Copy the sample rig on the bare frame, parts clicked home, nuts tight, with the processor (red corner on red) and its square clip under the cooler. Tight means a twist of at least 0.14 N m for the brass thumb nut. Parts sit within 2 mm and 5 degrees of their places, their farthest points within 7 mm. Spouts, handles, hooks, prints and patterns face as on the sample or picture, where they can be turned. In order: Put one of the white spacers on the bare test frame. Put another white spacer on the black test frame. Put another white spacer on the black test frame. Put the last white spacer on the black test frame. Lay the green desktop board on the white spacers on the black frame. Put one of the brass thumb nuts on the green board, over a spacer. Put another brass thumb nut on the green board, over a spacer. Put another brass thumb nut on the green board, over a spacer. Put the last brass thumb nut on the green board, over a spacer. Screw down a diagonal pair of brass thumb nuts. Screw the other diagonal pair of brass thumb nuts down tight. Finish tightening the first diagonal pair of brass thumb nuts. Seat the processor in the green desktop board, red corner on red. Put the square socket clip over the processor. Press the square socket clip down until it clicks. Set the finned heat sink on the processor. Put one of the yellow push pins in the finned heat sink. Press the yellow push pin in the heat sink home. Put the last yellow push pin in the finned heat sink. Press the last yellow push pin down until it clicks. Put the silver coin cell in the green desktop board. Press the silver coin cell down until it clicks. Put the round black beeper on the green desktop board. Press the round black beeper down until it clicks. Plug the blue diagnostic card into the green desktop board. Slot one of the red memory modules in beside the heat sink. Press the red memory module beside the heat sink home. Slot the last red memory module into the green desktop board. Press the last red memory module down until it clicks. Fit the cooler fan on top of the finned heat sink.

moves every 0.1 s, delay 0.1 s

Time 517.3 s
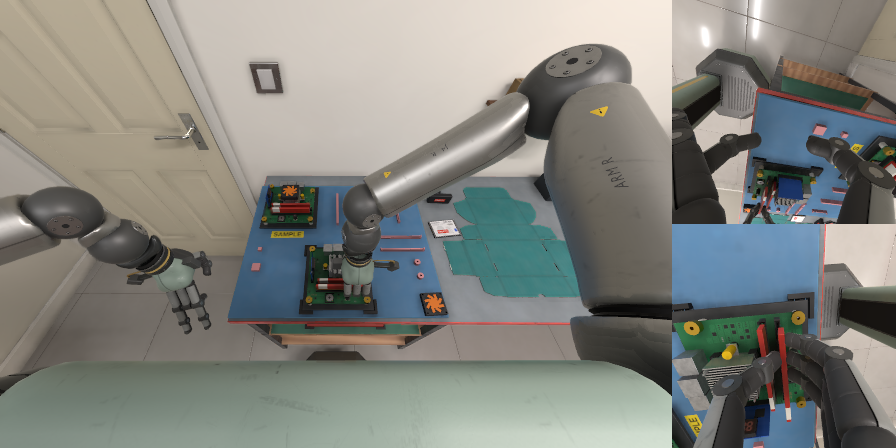C554 R513649308502600493499493400001t500490645i523508646m500508646r477508646e569532321 L417638304517598504483499599046t500533629i523397629m500469631r477398629e354549251 E500554

hold
hold
hold
R502499500500499499500
R503499500501499498500
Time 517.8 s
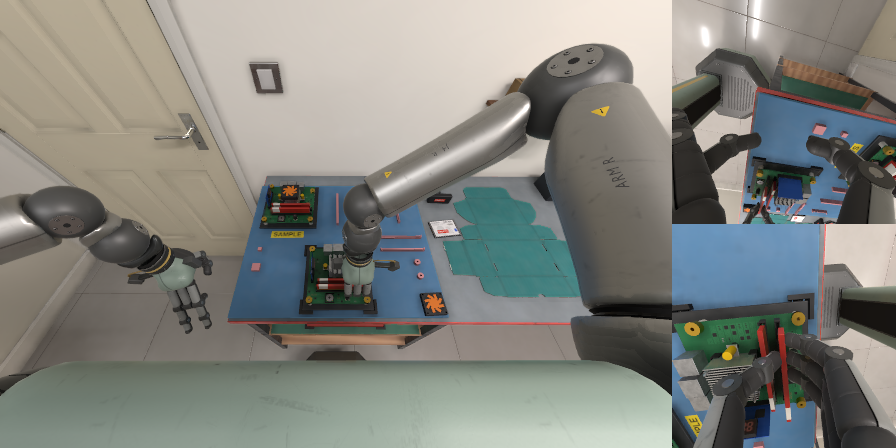C554 R513649308502600493499493400001t500490645i523508646m500508646r477508646e569531321 L417638304517598504483499599046t500533629i523397629m500469631r477398629e354549252 E500554

R504498501501499496500
R505498502501499495500
R504498502501500496500
R503499500501500498500
